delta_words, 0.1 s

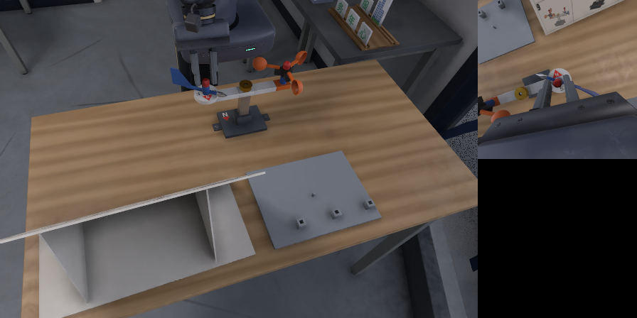R -42 489 558, 10 93 -35, -97 1 -25, 26. Base. Camera 665, 6 82 57, 100 -7 0

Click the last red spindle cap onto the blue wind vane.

R up 7 away 1 tipaway 0 open 9 B500500500
